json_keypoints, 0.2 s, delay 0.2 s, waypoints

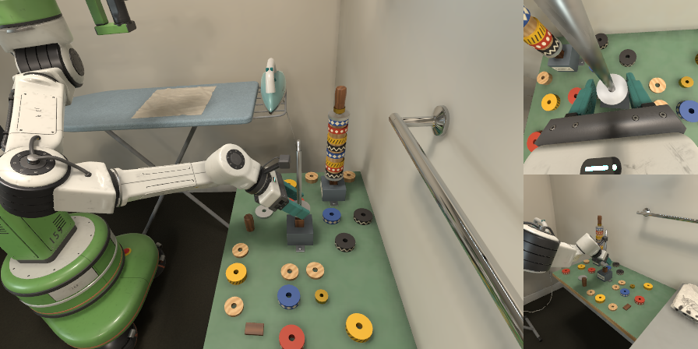R 920 -142 122, 71 13 -69, 18 -98 0, 54. Base. Camera 904 -669 640, -11 78 -62, 99 7 -9
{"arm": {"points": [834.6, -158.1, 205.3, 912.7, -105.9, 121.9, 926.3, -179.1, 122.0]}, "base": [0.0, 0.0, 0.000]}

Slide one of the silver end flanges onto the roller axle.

{"arm": {"points": [834.6, -159.0, 182.6, 911.6, -100.1, 99.2, 927.6, -187.1, 99.4]}, "base": [-0.3, 0.2, 0.000]}
